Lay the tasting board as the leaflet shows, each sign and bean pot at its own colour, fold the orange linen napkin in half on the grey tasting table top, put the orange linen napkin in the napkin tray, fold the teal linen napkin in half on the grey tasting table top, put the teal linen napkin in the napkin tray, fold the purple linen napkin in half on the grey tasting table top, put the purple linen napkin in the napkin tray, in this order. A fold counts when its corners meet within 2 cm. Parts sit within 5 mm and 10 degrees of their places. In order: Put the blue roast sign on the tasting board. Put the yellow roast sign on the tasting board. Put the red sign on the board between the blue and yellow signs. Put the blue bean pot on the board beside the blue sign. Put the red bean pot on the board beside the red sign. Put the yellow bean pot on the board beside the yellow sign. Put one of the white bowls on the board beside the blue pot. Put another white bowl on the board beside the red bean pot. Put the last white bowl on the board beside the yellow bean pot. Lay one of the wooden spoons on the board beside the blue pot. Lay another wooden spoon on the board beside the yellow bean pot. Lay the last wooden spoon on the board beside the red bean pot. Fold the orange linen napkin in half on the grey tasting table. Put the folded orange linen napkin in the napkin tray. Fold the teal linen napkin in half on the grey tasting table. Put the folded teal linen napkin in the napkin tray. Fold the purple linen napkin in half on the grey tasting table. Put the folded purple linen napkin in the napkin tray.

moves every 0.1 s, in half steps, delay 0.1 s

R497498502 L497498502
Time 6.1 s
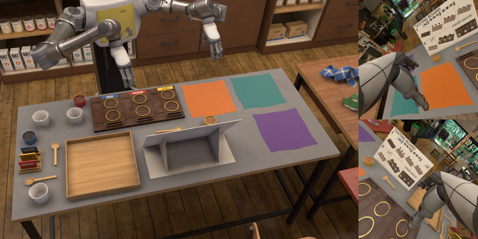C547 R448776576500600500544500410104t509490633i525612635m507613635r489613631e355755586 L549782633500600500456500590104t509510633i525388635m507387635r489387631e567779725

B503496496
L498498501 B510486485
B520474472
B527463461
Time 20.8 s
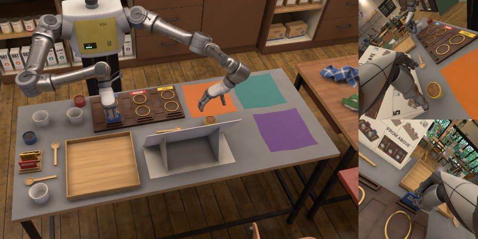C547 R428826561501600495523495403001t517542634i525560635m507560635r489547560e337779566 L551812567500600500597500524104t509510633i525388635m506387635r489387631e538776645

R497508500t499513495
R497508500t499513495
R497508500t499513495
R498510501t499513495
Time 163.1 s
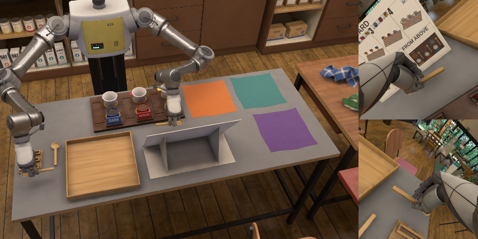C547 R351829479501600498523498403007t516535635i525558636m507558635r489547560e302791582 L501830554500600501484500599007t516462634i526439636m506438635r489453560e544804652

R519446536500484500500t498521493 L498450504t501483494
R529462556501476502500t498521493 L496456511500508500500t501483494
R535478571503470500500t498521493 L491464519500516500500t501483494
R542492581502464499500t498521493 L490476527500524500500t501483494
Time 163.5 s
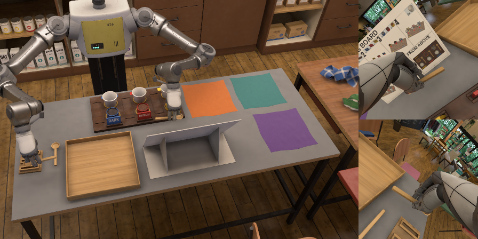C547 R355820485500600498534498406007t516535635i525558636m507558635r489547560e298787584 L501822555500600501487499599007t516462634i526439636m506438635r489453560e546799650

R546496583502462499500t498521493 L486488535500530500500t501483494e519482526
R545498584502462499500t498521493 L484496539500534500500t501483494
R546498585502462499500t498521493e478494517 L483496540501536502500t501483494
R545500584502462499500t498521493 L483496540501538502500t501483494
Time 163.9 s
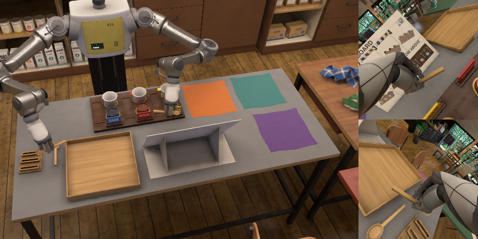C547 R365819504501600498560498420007t516535635i525558636m507558635r489547560e291787589 L497819562501600501511499599007t516462634i526439636m506438635r489453560e549795656

R546500583502462499500t498521493 L484498542501538502500t501483494
R546498583503462500500t498521493 L484498542501538502500t501483494
R546498585503462500500t498521493 L485498541501538502500t500483494
R546498585502462499500t498521493 L483498540501538502500t500483494
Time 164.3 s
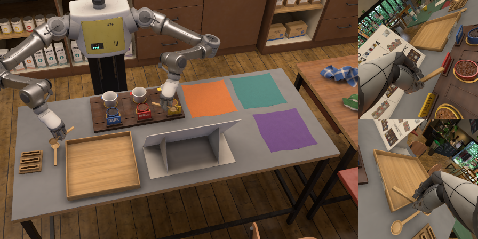C547 R374818522500600498579498439007t516535635i525558636m507558635r489547560e286785592 L494819571501600501538499593007t516462634i526439636m506438635r489453560e553793662

R545498584503462498500t497521493 L483498540498536501500t500483494
R544498582503462498500t497521493 L481498541500536500500t500483494
R545498584502462499500t497521493 L483498540501538502500t500483494
R545500584503464500500t497521493 L483496540501538502500t500483494
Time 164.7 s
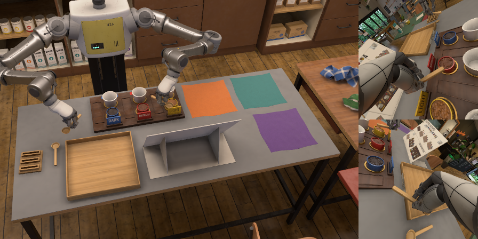C547 R384818539502600498593498463007t516535635i525558636m507558635r489547560e285785593 L490818579501600500561499579007t516462634i526439636m506438635r489453560e555790667

R546500583503464500500t497521493 L484498542501536502500t500483494
R548498584502462499500t497521493 L483498540501536502500t500483494
R546498585502462499500t497521493 L483498540501538502500t500483494
R545498584502462499500t497521493 L483498540503538500500t500483494
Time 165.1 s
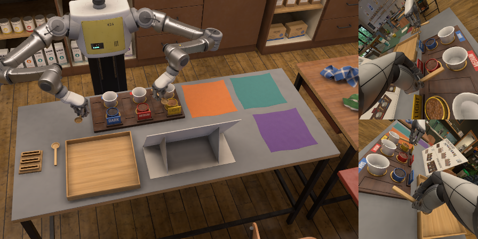C547 R393818557501600499599498489007t516535635i525558636m507558635r489547560e287786591 L486818587500600500580500560007t516462634i526439636m506438635r489453560e556787670

R546498583502462499500t497521493 L483498540502536499500t500483494
R544500579502464499500t497521493 L483500538500534500500t500483494
R539502573503468500500t497521493 L485506534501530502500t500483494
R530512557503474500500t497521493 L489516526503524500500t500483494
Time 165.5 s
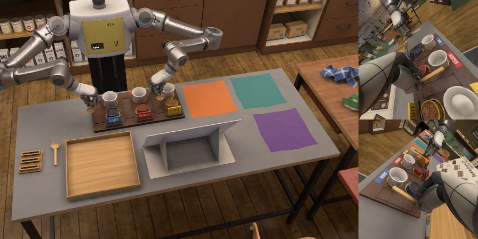C547 R401818572502600499599498512007t516535635i525558636m507558635r489547560e293788587 L483818594501600500592499539007t516462634i526439636m506438635r489453560e557786671

R519528536502484499500t497521493 L493528518503516500500t500483494
R508538517t497521493 L496534511t500483494i498512495
R502540509502498499500t497521493 L496534505500502500500t500483494
R500536503t497521493 L497534502t499483494
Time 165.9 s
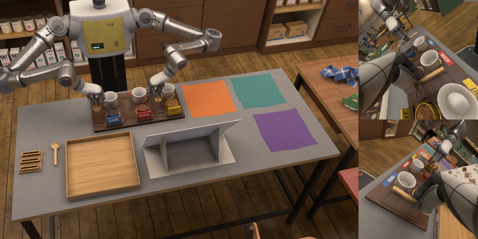C547 R406825580502600501597498525007t516535635i525558636m507558635r489547560e297793586 L481825598500600501596499528007t516462634i526440636m506438635r489453560e556789671

R498536501t497521493 L498536501t500483494i497511496
R498536501t497521493 L498536501t500483494
R498534501t497521493 L500534503t500483494
R500530503t497521493 L500530503t499483494
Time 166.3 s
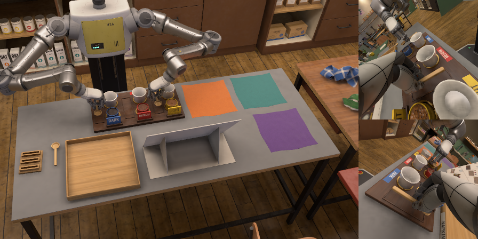C547 R406833580502600501597498525007t516535635i525558636m507558635r489547560e297798587 L481833598500600501596499527007t516462634i526440636m506439635r489453560e555794672

R500526503t496521493 L500526503t499483494
R498516501t496521493 L498516501t499483494
R498506501t496520493 Lt499483494
R498500501497500500500t496520493 Lt499483494
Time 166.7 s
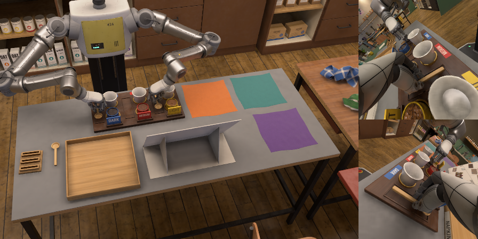C547 R406837580502600501597498525007t516535635i525558636m507558635r489547560e297801589 L481837598500600501596499527007t516462634i526440636m506439635r489453560e555797673

Rt496521493 Lt499483494
Rt496521493 Lt499483494
R500500503t496520493 L500502500t499483494
R500504500t496520493 L500506500t499483494
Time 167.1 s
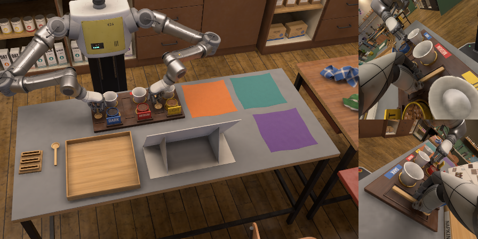C547 R406837580502600500597498525007t516535635i525558636m507558635r489547560e297801589 L481837598500600501596499527007t516462634i526440636m506439635r489453560e555797673

R502506499t496520493 L500508500t499483494
R502508499t496520494 L501508502t499483494
R501508502t496520494 L501508502t499483494
R500508503t496521494 L500506503t499483494m500506497
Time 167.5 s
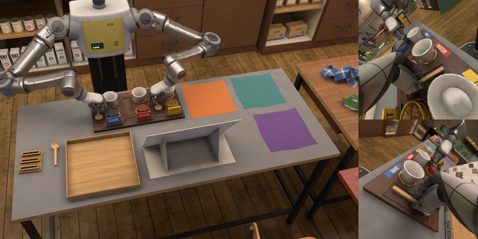C547 R406839579502600500597498525007t516535635i525558636m507558635r489547560e297802589 L481839598500600501596499527007t516462634i526440636m506439635r489453560e554798674

Rt496521493i499491496 L498504501t499483494
R498502501t496521493 L498502501t499483494i498512495
Rt496521493 Lt499483495
Rt496521493 Lt499483495m500505498
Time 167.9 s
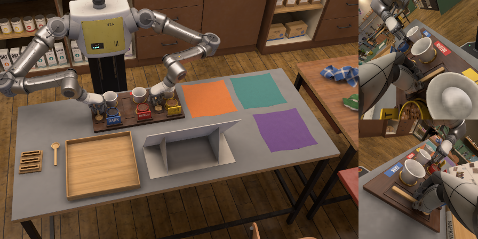C547 R406840580502600500597498525007t516535635i526558635m508558635r489547560e297803589 L481840598500600501596499527007t516462634i526440636m507439635r489453560e554798674

Rt496521493i497492497m499491496 Lt499482494
Rt498510497i499496498m499495498 Lt499491497i498505498m500503499
Rt500499500i501500500m499500500 Lt500500499i500499500m499500500
Rm500501500
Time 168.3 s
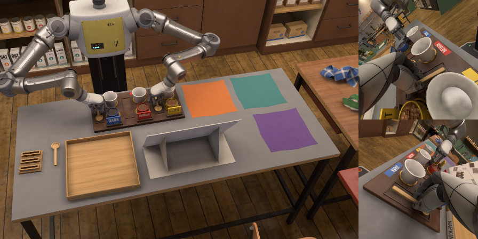C547 R406840580502600500597498525008t516534635i527558635m507558636r489547560e297803589 L481840598500600501596499527008t516463635i526440636m507438635r489453560e554798674

Ri500501500 Lt500501500m500499500
Rt500500499i499501500m500501500 Li500499500m500499500
Ri499502500m500501500 Lt500501500m500498500
Rt499496500i500505500m500505500 Lt499504500i500495500m500495500
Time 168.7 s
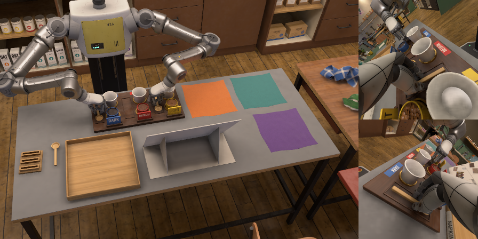C547 R406840580502600500597498525011t516533635i527560635m507560636r489547560e297803589 L481840598500600501596499527011t516465634i527439636m507437635r489453560e554798674

Rt499495500i500509500m500509500r500498505 Li500493500m500495500r500502505
R498498501t500498499i499507500m500507499r500497507 Lt500502500i499494500r500503507
Rt500501499i499504500r500497507 Lr500503507
Rt500502500r500499505 Lt500499500m500499500r500501505
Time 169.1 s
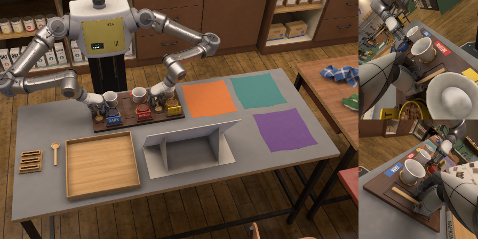C547 R406840580502600500597498525022t515530635i526567635m507568636r489545565e297803589 L481840598500600501596499528020t515468634i526432636m507432635r489455565e554798674

Rt500502500m499501500r500500504 Lr500500504
hold
hold
hold
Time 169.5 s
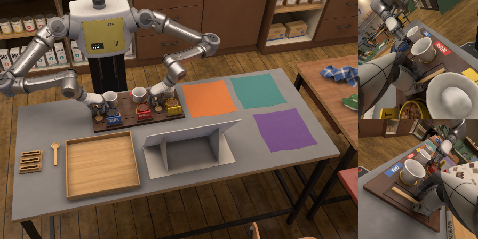C547 R406840580502600500597498525021t515532634i526569635m507569635r489544571e297803589 L481840598500600501596499527020t516467634i525431636m507431635r489456571e554798674

Rm500500501
R498500501
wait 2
R498492501 L498496501
R498480501m500500499
R498466501 L500492503
R500456503 L500490503
